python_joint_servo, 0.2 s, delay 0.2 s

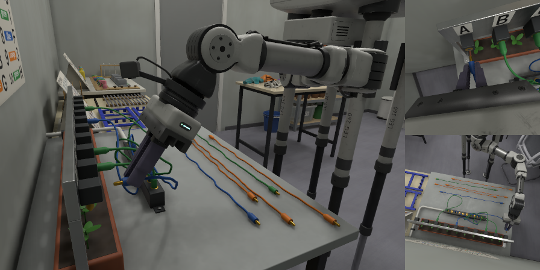R joints -70 96 86 74 -92 -62 -5, 883 325 177, 56 -1 -83, 0 -100 1, 13. Torso joints 602. Base. Camera 950 687 370, -42 -84 -33, -90 44 3
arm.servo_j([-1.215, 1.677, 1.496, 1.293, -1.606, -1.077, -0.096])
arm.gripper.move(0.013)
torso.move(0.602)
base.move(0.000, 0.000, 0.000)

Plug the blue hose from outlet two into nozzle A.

arm.servo_j([-1.191, 1.667, 1.497, 1.259, -1.603, -1.077, -0.076])
arm.gripper.move(0.000)
